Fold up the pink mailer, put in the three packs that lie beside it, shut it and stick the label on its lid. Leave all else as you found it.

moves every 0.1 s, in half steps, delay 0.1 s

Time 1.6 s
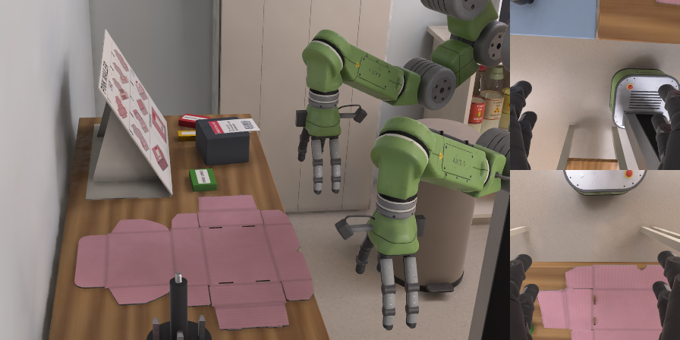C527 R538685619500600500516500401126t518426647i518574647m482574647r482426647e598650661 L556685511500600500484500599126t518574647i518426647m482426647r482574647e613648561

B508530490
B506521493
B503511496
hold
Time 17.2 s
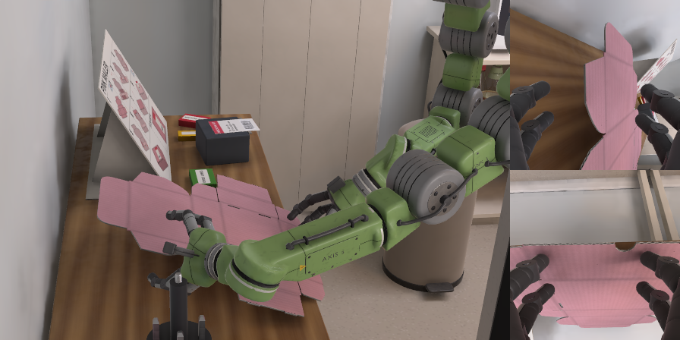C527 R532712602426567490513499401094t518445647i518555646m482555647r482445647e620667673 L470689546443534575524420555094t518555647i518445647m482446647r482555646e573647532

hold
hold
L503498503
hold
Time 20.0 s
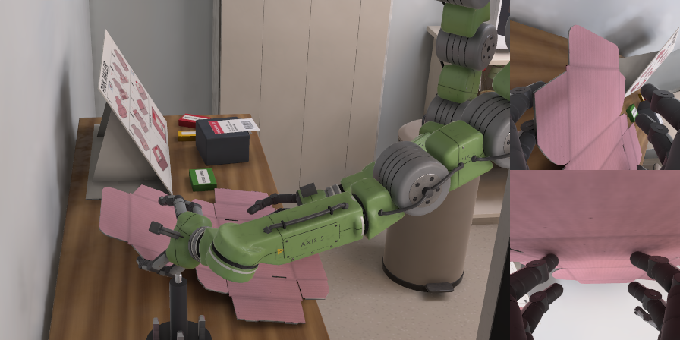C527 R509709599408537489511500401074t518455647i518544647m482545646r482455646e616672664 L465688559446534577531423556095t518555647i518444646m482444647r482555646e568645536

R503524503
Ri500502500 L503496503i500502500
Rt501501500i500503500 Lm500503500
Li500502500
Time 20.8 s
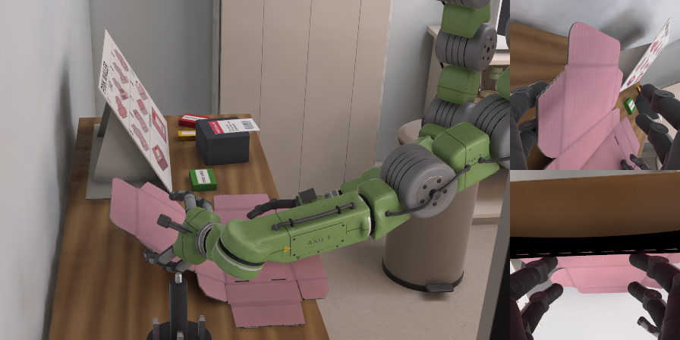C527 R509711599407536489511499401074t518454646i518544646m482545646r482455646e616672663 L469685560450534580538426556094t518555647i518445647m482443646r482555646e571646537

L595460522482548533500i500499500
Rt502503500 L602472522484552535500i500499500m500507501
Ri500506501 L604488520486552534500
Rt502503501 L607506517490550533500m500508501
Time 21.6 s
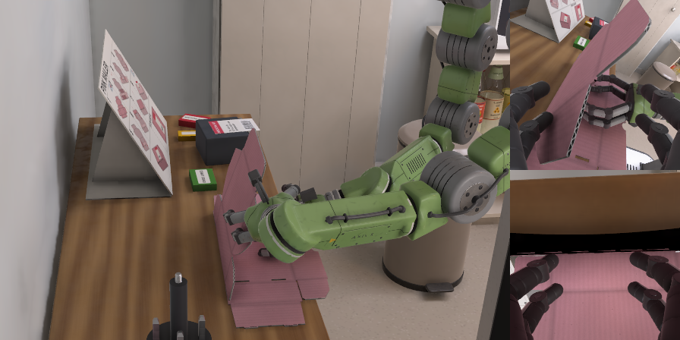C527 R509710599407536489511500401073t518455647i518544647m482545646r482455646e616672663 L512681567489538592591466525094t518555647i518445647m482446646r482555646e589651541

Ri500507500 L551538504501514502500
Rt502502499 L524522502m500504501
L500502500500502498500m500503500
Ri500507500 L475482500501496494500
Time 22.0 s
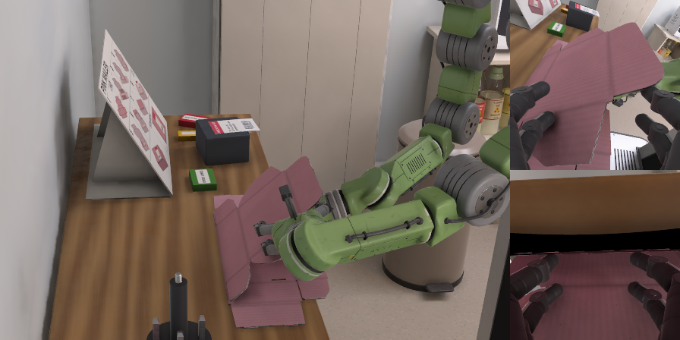C527 R509710599407536489511500401073t518455647i518544647m482545646r482455646e616672663 L524687567497537593594470516094t518555647i518445647m482446647r482555646e594653543

L449468500501490494500
L427462497499484494500m500501500
Ri500508500 L427462485499482494500
L452464460501486496500m500499500
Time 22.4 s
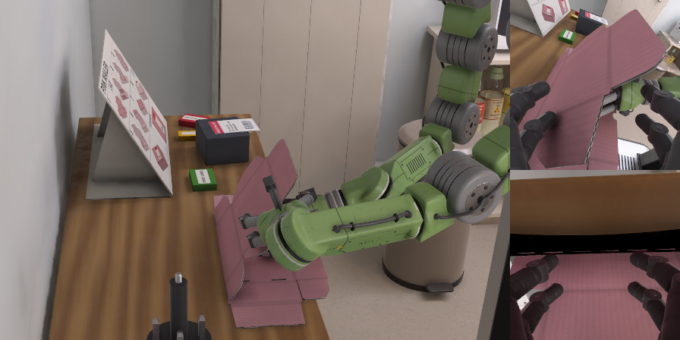C527 R509710599407535489512500401074t519455646i518544647m482545646r482455646e616672663 L514682567492537592592466521094t518555647i518445647m482449647r482555646e589651541

Rt501502500 L480464436501490496500m500499500
R503520503 L491464424501490494500m500498500
L492466426501490494500e485476466
Ri500508500 L494470439501492494500m500498500e486482470
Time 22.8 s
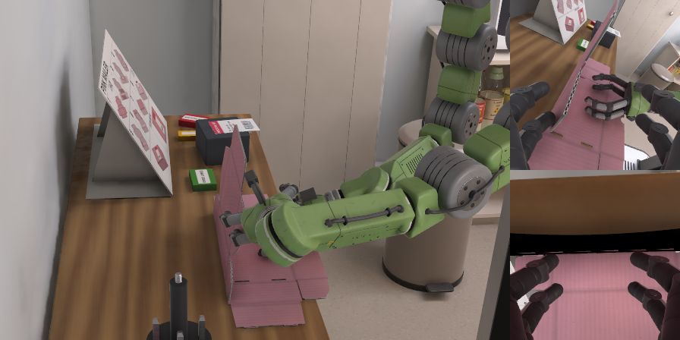C527 R509710599407536489512500401074t518455646i518545647m482545646r482455646e616672663 L508674556486537592588463529094t518555647i518445647m482447647r482555646e584646535

L495478458
L497490479
hold
hold
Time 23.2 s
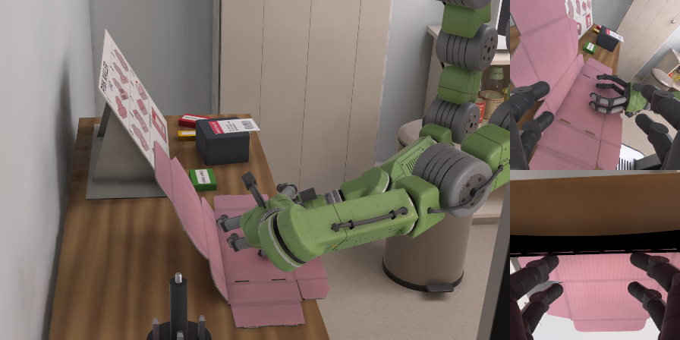C527 R509710599407536489512499401074t518455646i518545647m482545646r482455646e616672663 L507669546483537591586460532094t518555647i518445647m482445647r482555646e581643530

Rt502501501i500509500
hold
hold
L496502499
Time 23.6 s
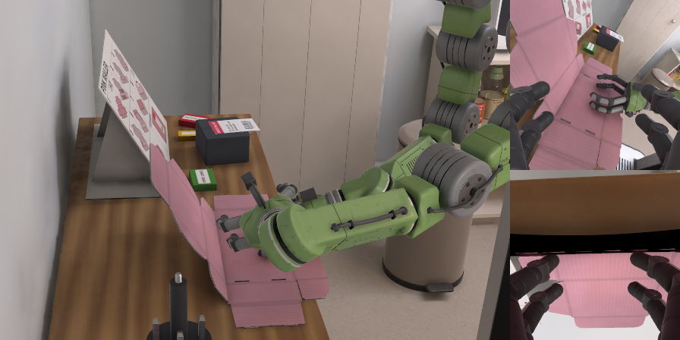C527 R509710599407536489511500401074t518455647i518545647m482545646r482455646e616672663 L507669546483537591586461532094t518555647i518445647m482445647r482555646e581642530

hold
hold
hold
R503508503 L507506522483508512500
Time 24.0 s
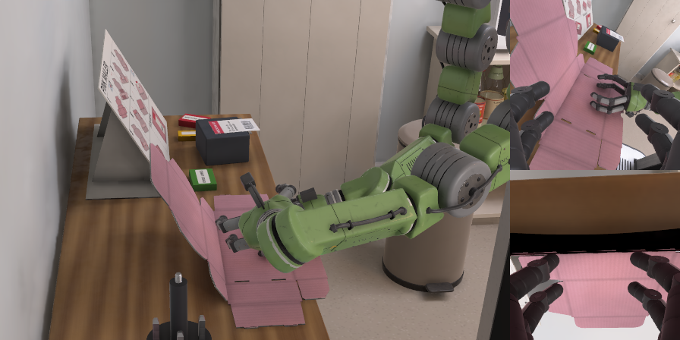C527 R509710599407536490511500401074t518455647i518545647m482545646r482455646e616672663 L506670546483537591586461532094t518555647i518445647m482445647r482555646e581642530

R501494502501500494500t501500499 L514514546463520528500
R499472506502500490500t501500499 L522518565450528540500
R495454511502500484500i500500499 L526520572442532546500
R489460520503500470500t499499500i500494500 L535522572438534547500
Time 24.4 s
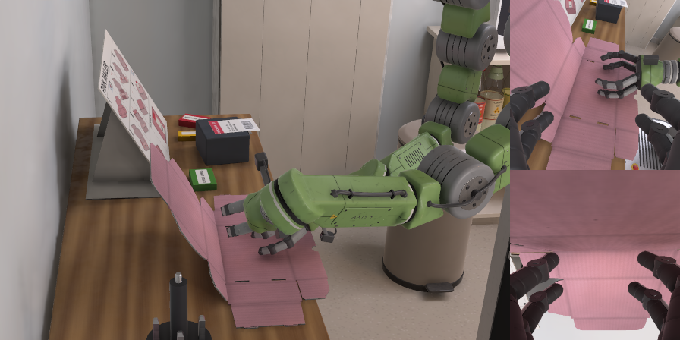C527 R508707600409541490511501401081t520456646i518553647m482545646r482455646e616672663 L509674555486558580596489525094t518555647i518445647m482445647r482555646e586646537

R482480527505500454500i500493500 L538524564438534547500
R476488525506500448500 L539528554438534547500
R474494523506500446500i500497500 L539532546438534547500
R472500522507498444500e460492468 L542532541439532550500e588558537
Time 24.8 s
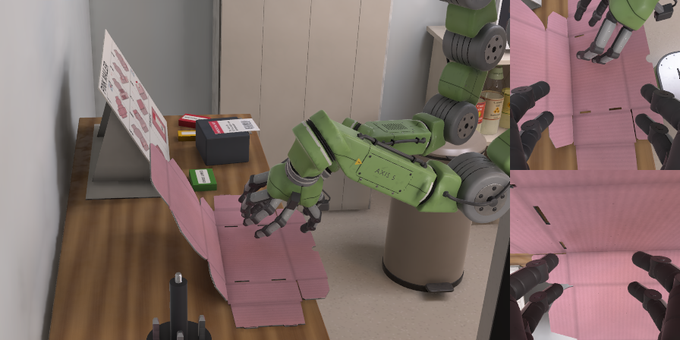C527 R505703605427568492511501401076t519455647i518546647m482545646r482455646e613669658 L517680568477583550595529495094t518555647i518445647m482445647r482555646e599656550

R474504525505498444500 L547534536437532549500
R473506527507500442500 L552534535437532549500
R474506525507500444500 L550534532437530549500
R476512523505500450500 L550538530437530549500
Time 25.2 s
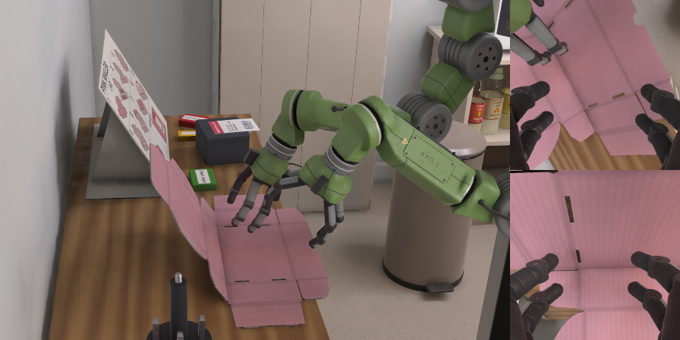C527 R499705611460591495513500401075t519455647i518546646m482545646r482455646e596665647 L526688575454587518575549456094t518555647i518445647m482445647r482555646e621667555

R481514520506500458500 L550542530435532549500
R491518512504500474500 L550550530435532549500
R497522505502500490500 L552556533434532546500
R501526502 L555566535434534546500
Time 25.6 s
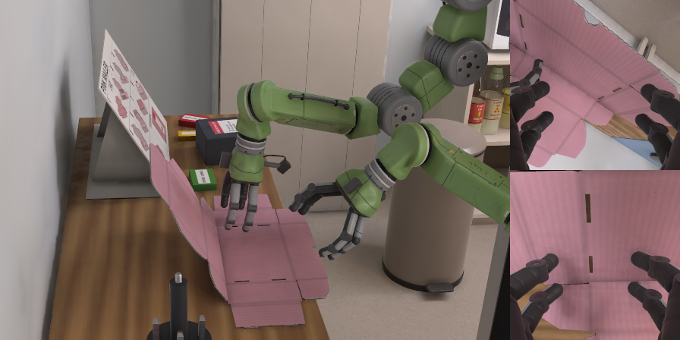C527 R496709614484599498513500401075t519455647i518546646m482545646r482455646e578659642 L536698581427569494544539419094t518555647i518445647m482445647r482555646e642668542

R502524500 L555572535434534544500
R502524500500500500500 L548566532442528538500
R502524500 L537552525454522530500
R503524503 L521530515476514517500
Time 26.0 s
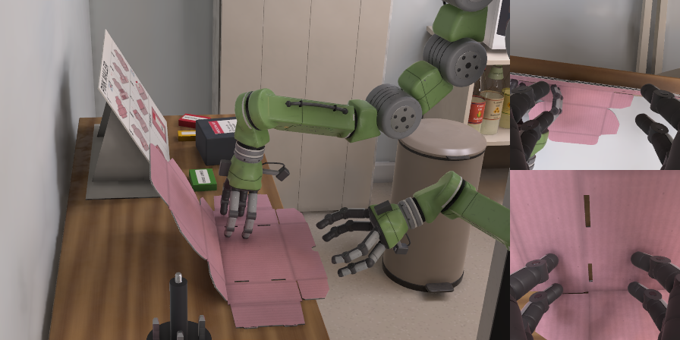C527 R496713614484599497513500401075t519455646i518545646m482545646r482455646e578660642 L546712587409539488516506402094t518555647i518445647m482445647r482555646e634668527

hold
Ri500500502
hold
hold
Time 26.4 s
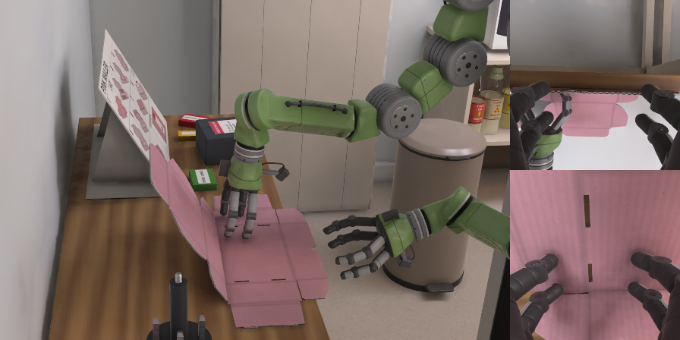C527 R496713614485599498513500401075t519454646i518545645m482545646r482455646e577659642 L548714588407534489512500401094t518555647i518445647m482445647r482555646e631669526

hold
Rt500501501i500500502 L486502499t500494500i500505500m500504499r500494500
L474506496i500510500m500510499
L466510496i500505500
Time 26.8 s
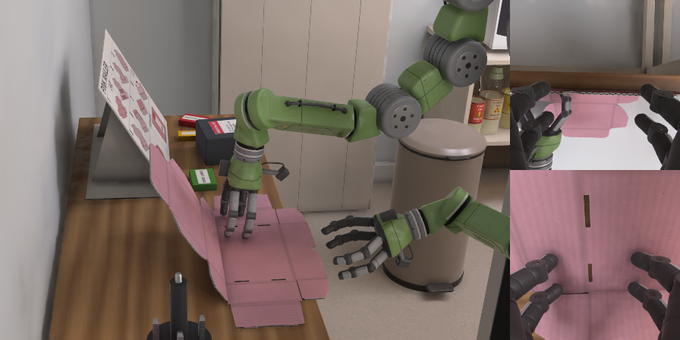C527 R496713614485599497513499401075t519455646i518545646m482545646r482455646e577659642 L547714588407534489512501401090t518552647i518447647m482447647r482553646e631669527

Ri500500502 L464512496i500505500m500505500r500494500
L468512497i500503500m500502500
L472512498t500499500
L476510498t500497500
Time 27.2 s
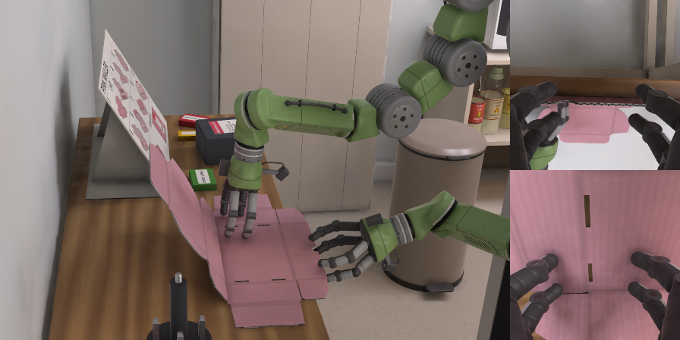C527 R496713614485599497513499401075t519455647i518545646m482545646r482455646e577659642 L540716587407534489512501401080t518549647i518453647m482454646r482546646e634670531

L480504497t500499500i500503500m500504500r500496500
L488478499499500496500t500492500i500512499m500513499r500488499
L490454500500500490500t500499500i500502500m500502500r500498500
L478438497502500484500t500499500i500498500m500497500r500503500
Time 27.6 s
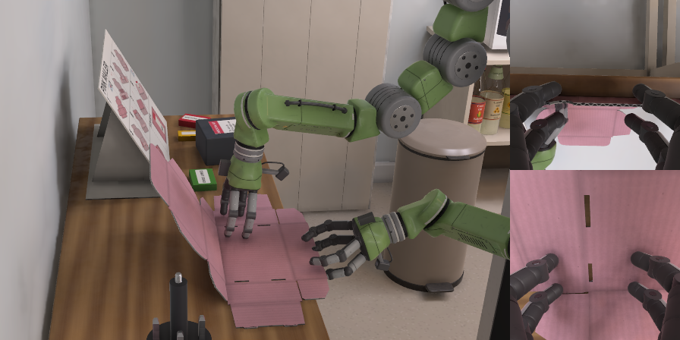C527 R496713614485599497513499401075t519455647i518545646m482545646r482455646e577659642 L537714587407536489512500401070t518545647i518459646m482461646r482539646e635670533

L462434497502500482500t500501500i500494500m500493501
L445440498501500486500i500494500
L433454497502500492500i500494500
L425474495i500493500
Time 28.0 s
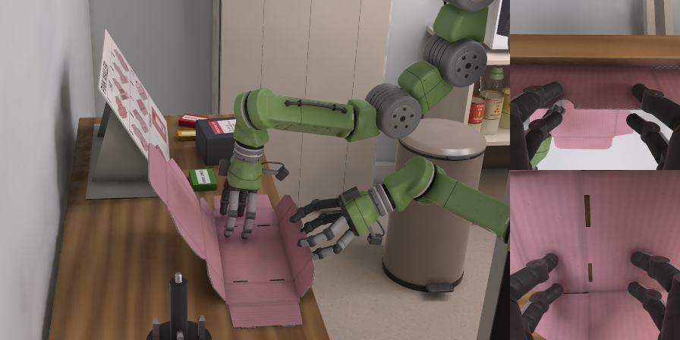C527 R496713614485599497512499401074t519455647i518545647m482545646r482455646e577659642 L529703586412547490511499401071t519545647i518458646m482455647r482544646e638670537

Rt499500501 L428496493
L440512494i500494501
Ri500500502 L456520496i500496501
L474516498
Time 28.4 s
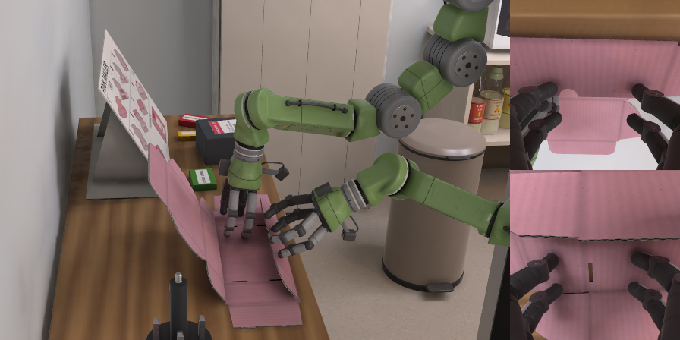C527 R496713614484599497512499401074t519455647i518545647m482545646r482455646e577659642 L516702584412547490511500401076t519545647i518453646m482455647r482545646e634672546

Rt499500500 L490506500
Ri500500501 L510498500i500499501
L530488505
Ri500499501 L555486509
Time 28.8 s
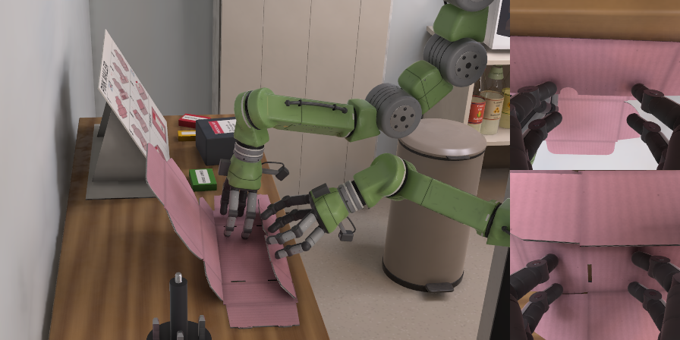C527 R496713614485599497512499401076t518455647i518547647m482545646r482455646e577659642 L517702584412547491511501401077t519545647i518452647m482455647r482545646e633672546

L576488509i500501500
Ri500498501 L584492509
L576494507503496497500i500502500
Rt501500500i500497501 L533488491524482477500i500502500
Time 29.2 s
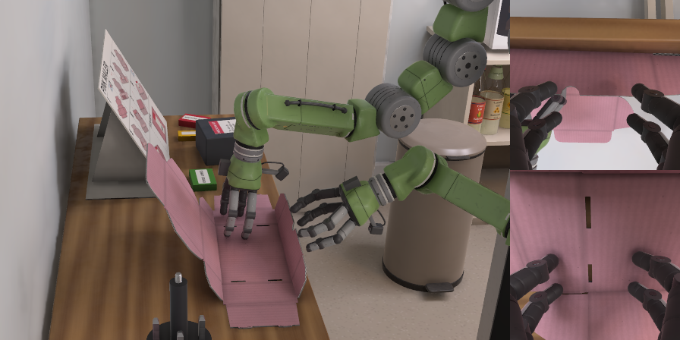C527 R496713614485599497512499401076t518455647i518547647m482545646r482455646e577659642 L533699586413547490512500401077t519545647i518453647m482455647r482545646e638669537

L487478474550466454500
Ri500497501 L465472465563458443500
Rt500501500 L460474462563458443500
L459480456565460443500
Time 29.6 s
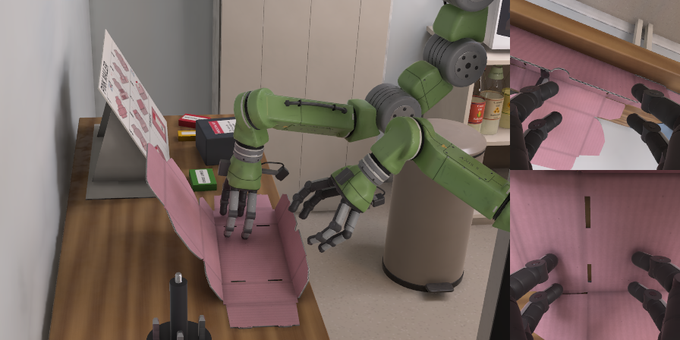C527 R496713614485599497513499401076t519454646i518546647m482545646r482455646e577659642 L531695581435575493539527412075t519545647i518454647m482455647r482545646e637669544

L460486450566460444500
Ri500496501 L461490446566460444500
Rt500501501 L464494442564462445500e389472499
Re508514502 L472498436566460447500e401468477
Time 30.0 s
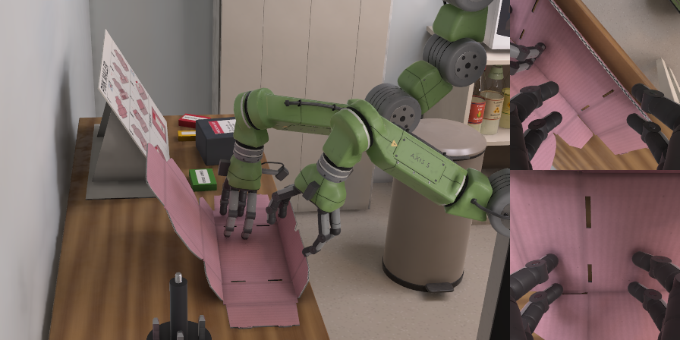C527 R496713614485599497513499401076t518455646i518547646m482545646r482455646e577659642 L524693570468592521575538446075t519545647i518454647m482455647r482545646e617666556

Ri500495501 L481504432566460447500
L498514428567458450500
R505524503 L513520425567458452500
L523524429561460457500
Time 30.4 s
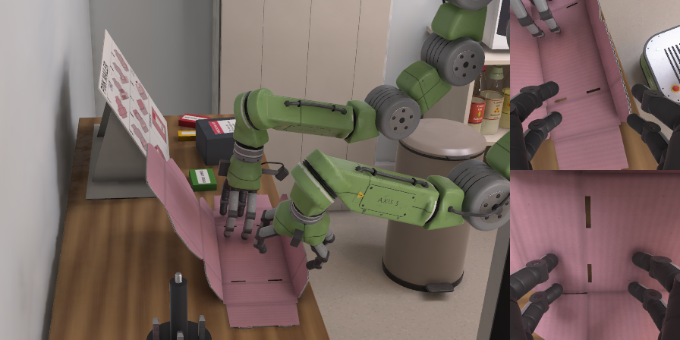C527 R496713614485599497513499401076t519454647i518546646m482545646r482455646e577660642 L522694556489580559597521489075t519545647i518454647m482455647r482545646e600658548

Ri500495501 L524522442549466466500
Ri500495501 L515516469527480480500
Ri500495501
Ri500495501 L499502504500500498500
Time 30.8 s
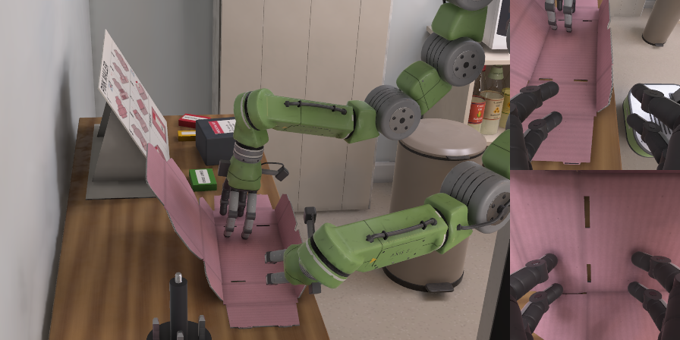C527 R496713614485599497513499401076t519454647i518546646m482545646r482455646e577660642 L526697546490561578599500512075t519545647i518454647m482455647r482545646e596654539

Rt500503500 L499500504500500500500
Ri500494501
L499504504
L491522510498502500500
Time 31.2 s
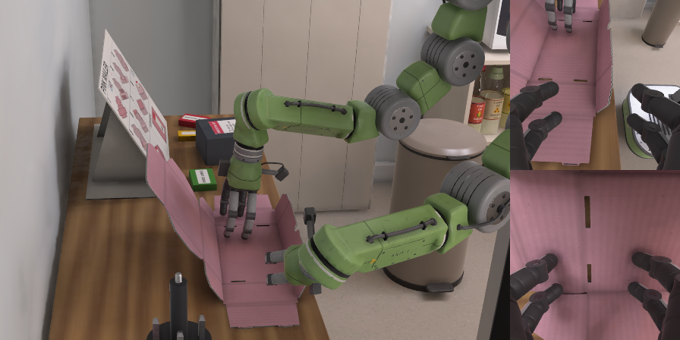C527 R496713614485599497513499401076t519454647i518546646m482545646r482455646e577660642 L526697546490561579599500512075t519545647i518454647m482455647r482545646e596654539

L486542517498504500500
L488554526500504500500
Rt500503500i500493502 L489554528
L473536520
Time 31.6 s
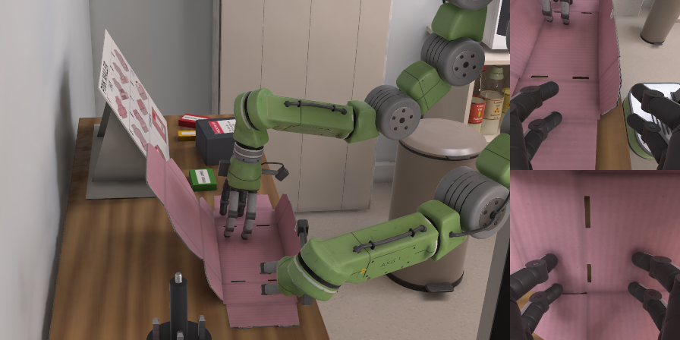C527 R496713614485599497513499401076t519454646i518546646m482545646r482455646e577660642 L524706550493561579600500509075t519545647i518454647m482455647r482545646e594657539

L451514509
Rt500504501 L440504502
L439502504
Ri500492501 L446500522t500498500
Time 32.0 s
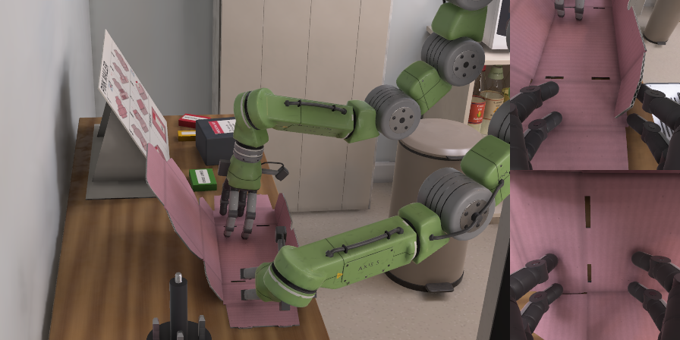C527 R496713614485599497513499401076t519454647i518546647m482545646r482455646e577660642 L514709552493561579600500509077t519547647i518454647m482455647r482545646e587657537

L455498543
L474500558t500497500
L493500566
Rt499505500 L505500565
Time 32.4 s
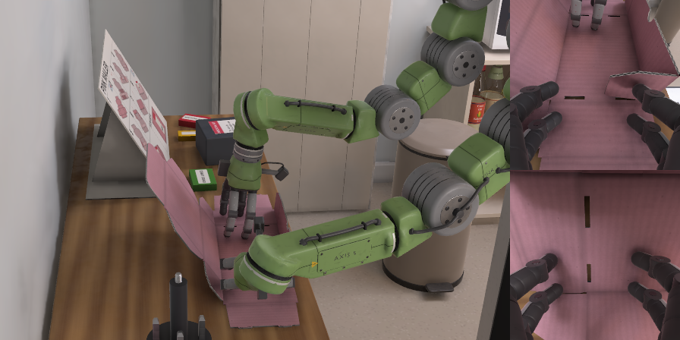C527 R496713614485599497513499401076t519454647i518546647m482545646r482455646e577660642 L506709561493561579600500509075t518546646i518454647m482455647r482545646e580656539

L507500557
L505500538
hold
Ri500491501e510506502 L501500478e500506492
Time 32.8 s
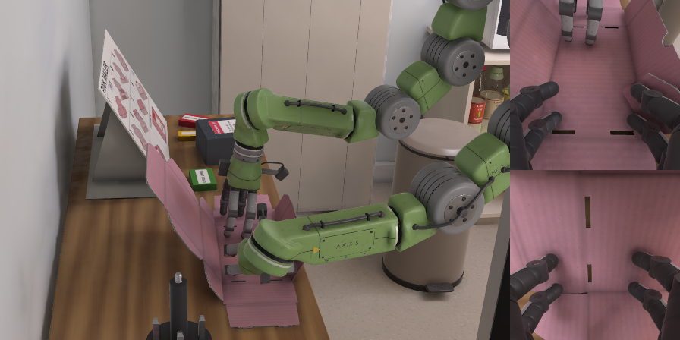C527 R496713614485599497512499401076t518455647i518546647m482545646r482455646e577660642 L508709571492562578600500510074t518544646i518454647m482455647r482545646e585658544

L503500443
L502502420t500501501
Ri500490501 L500500412
Rt500505500 L494500412t500501500
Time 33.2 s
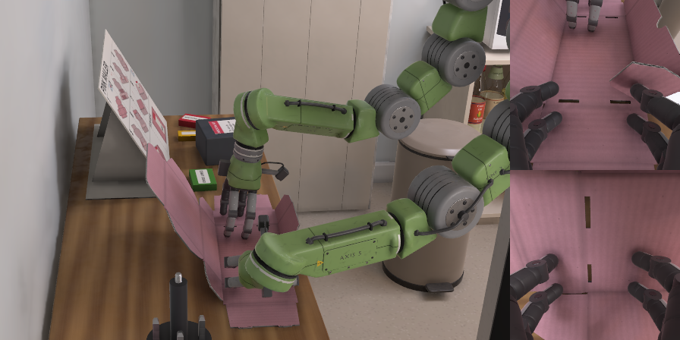C527 R496713614485599497512499401076t518454647i518546647m482545646r482455646e577660642 L508709558492561579600500510074t518544647i518454647m482455647r482545646e583658540

L486500421500496500500
L473500447498480500500
Ri500490501 L463500473498462500500
L443500497498458500500
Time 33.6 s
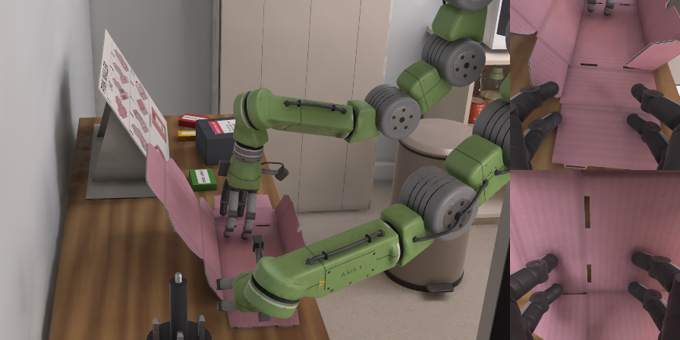C527 R496713614485599497513499401076t518454647i518546646m482545646r482455646e577660642 L504709543485561578598500519075t518545647i518454647m482455647r482545646e578654532

Ri500490501 L431500515498464500500
L449500542498478501500
Rt500506500 L486500562500494502500
L525500543500522500500
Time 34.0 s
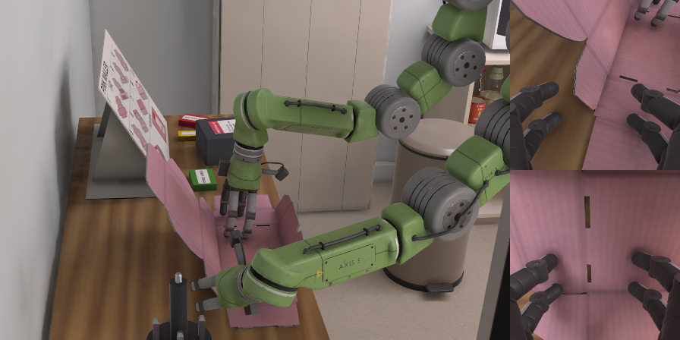C527 R496713614485599497513499401076t518454646i518546646m482545646r482455646e577660642 L493709548469562572592500539075t518545647i518454647m482455647r482545646e580656535

Ri500489501 L553498510500544500500
L564500496500544500500
L565502505500532500500i500502500
L555500527500518500500
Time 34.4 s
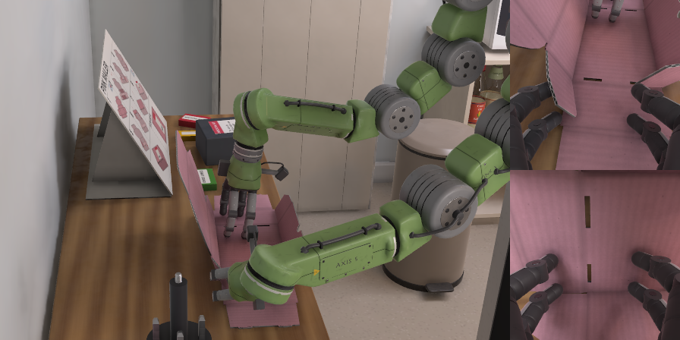C527 R496713614485599497513499401076t518455646i518546646m482545646r482455646e577660642 L504709551488562578599500515077t518545647i518452647m482455647r482545646e579655535

Ri500489501 L536498549i500504500
L508500563i500505500
L484502568
L481502565i500504500
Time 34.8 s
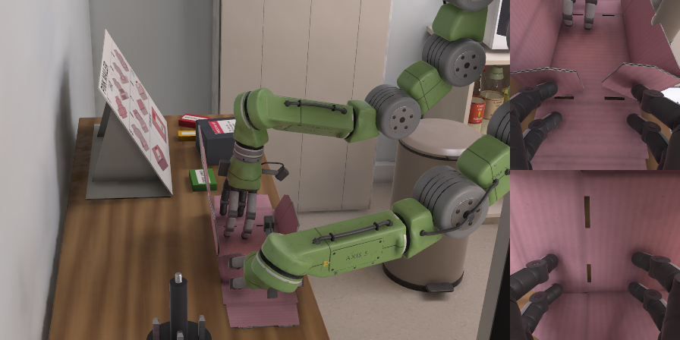C527 R496713614485599497513499401075t518455646i518546646m482545646r482455646e577660642 L510709561492562578599501510075t518545647i518454647m482455647r482545646e585658540

L487500556
Rt500506501i500488501 L495500540
L498500516
L501500480i500499500
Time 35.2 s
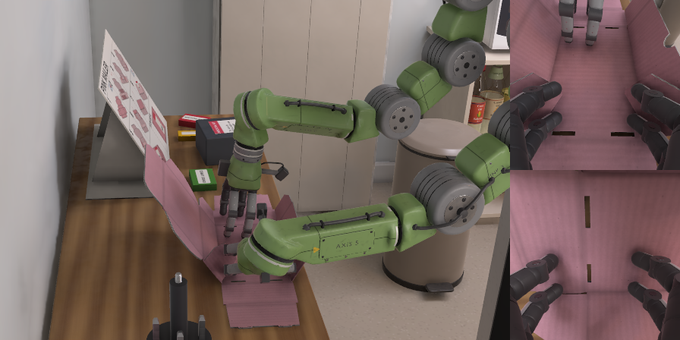C527 R496713614485599497513499401075t518455647i518546647m482545646r482455646e577660642 L508709571492562578600500510072t518545647i518457647m482455647r482545646e585658544

L504500446t500501500
L507500424i500498500
Re510506502 L506500419498500500500e487494466
L505490433488500497500i500498500
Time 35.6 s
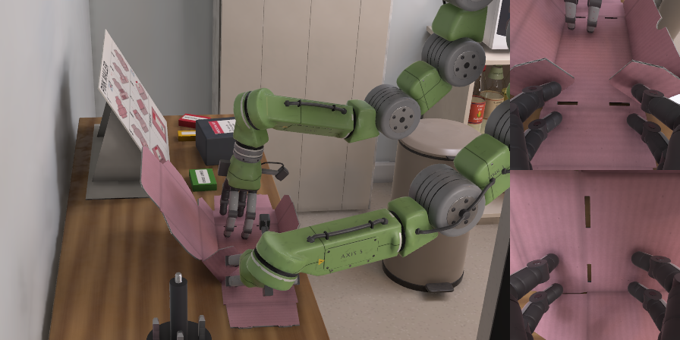C527 R496713614485599497513499401075t518455647i518546647m482545646r482455646e577660642 L509709559492561579600500510073t518545647i518457647m482455647r482545646e584657540

L505484454478500497500
Rt501505500 L502494474476500498500
Ri500487501 L501512488480500497500
L499512498488500497500
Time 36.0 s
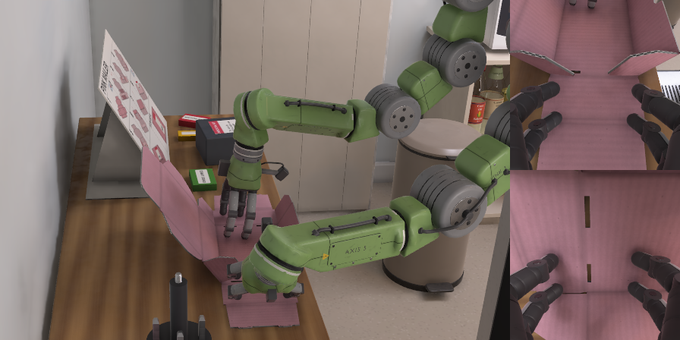C527 R496713614485599497513499401075t518455647i518546647m482545646r482455646e577659642 L510708549493571570599500510074t518546647i518455647m482455647r482545646e584656538

hold
hold
L500500502
Ri500487500 Lt500511500i500490500m500496500r500504500
Lt500505502i500493501
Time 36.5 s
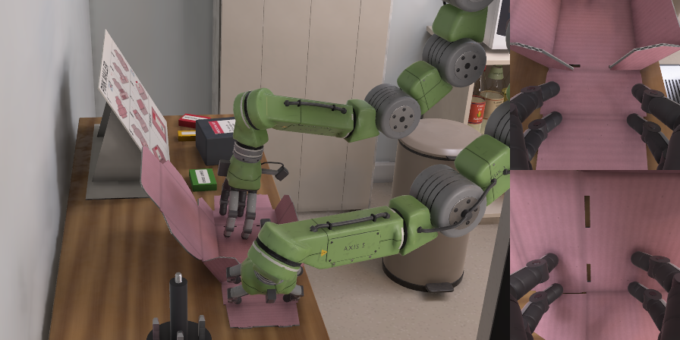C527 R496713614485599497513499401075t519455647i518546647m482545646r482455646e577660642 L510710549493574567599500510075t518546647i518455647m482455647r482545646e584656539

Rt500505499 Lt500512500i500490500
Lt500518497i500492500
Lt500522495i500492500
Lt500518495i500493500
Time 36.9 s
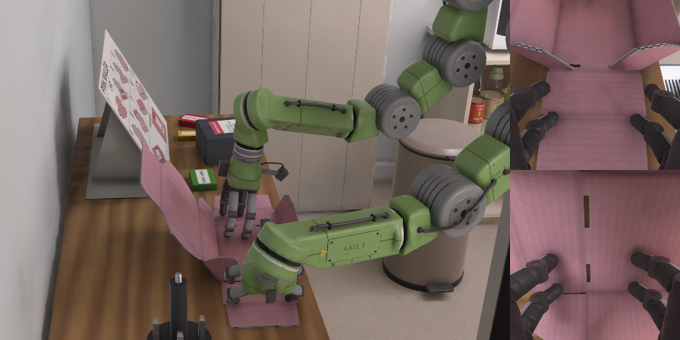C527 R496713614485599497513499401074t519455646i518545646m482545646r482455646e577660642 L510710549493574567599500510104t518563646i518444647m482451647r482548646e584656539

Lt500513496i500494500
Rt500505501 Lt500510497i500494500
Lt500508497i500494499
Lt500507497i500494499
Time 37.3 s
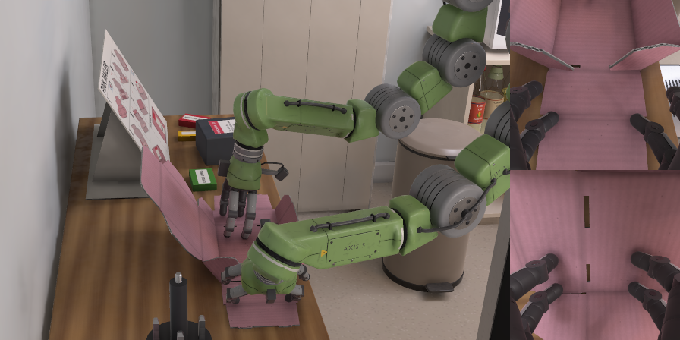C527 R496713614485599497513499401074t519455646i518545646m482545646r482455646e577660642 L510710549493574567599500510126t518581641i518436647m482451647r482548646e584656539

Lt500507497i500494499
hold
Ri500488501 Lt500505498i500496500
L496500501500502500500t500505497i500496499
